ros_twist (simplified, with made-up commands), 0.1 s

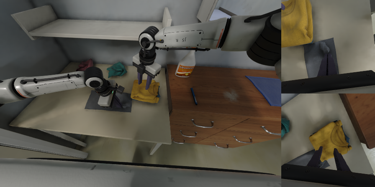R 525 6 916, 9 6 -99, -61 -78 -10, 45. L 435 148 824, 15 -15 -98, -99 5 -16, 2. Base. Head 3 52. Camera 146 4 1310, 62 3 -78, 5 -100 0

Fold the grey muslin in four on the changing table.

right_twist: {linear: {x: 0.000, y: 0.000, z: 0.000}, angular: {x: 0.00, y: 0.00, z: 0.00}}
right_gripper: {position: 0.045}
left_twist: {linear: {x: -0.034, y: -0.019, z: -0.002}, angular: {x: 0.13, y: -0.21, z: 0.07}}
left_gripper: {position: 0.005}
cmd_vel: {linear: {x: 0.000, y: 0.000}, angular: {z: 0.00}}
head: {pan: 0.00, tilt: 0.00}
